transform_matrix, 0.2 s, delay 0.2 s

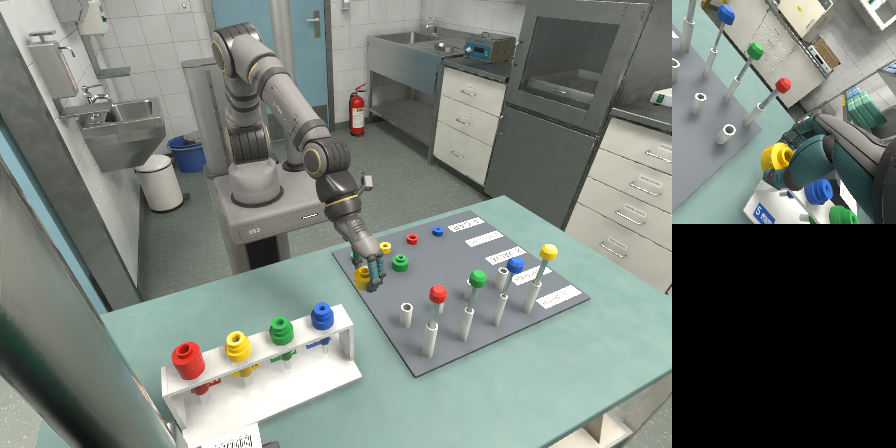R 560 83 149, -1 0 -100, 100 8 0, 32, tips 13 17 104, 18 61 105, 3 62 105. Base. Camera 972 -144 595, -75 32 -58, 41 91 -3
matrix: -0.084 0.996 -0.005 0.560 0.996 0.084 0.004 0.083 0.005 -0.005 -1.000 0.149; gripper: 0.032; thumb: 0.013 0.017 0.104; index: 0.018 0.061 0.105; middle: 0.003 0.062 0.105
base: 0.000 0.000 0.000

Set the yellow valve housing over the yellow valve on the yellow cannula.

matrix: 0.147 0.989 -0.005 0.583 0.989 -0.147 -0.002 -0.029 -0.003 -0.004 -1.000 0.188; gripper: 0.017; thumb: 0.013 0.026 0.103; index: 0.017 0.056 0.104; middle: 0.003 0.059 0.105
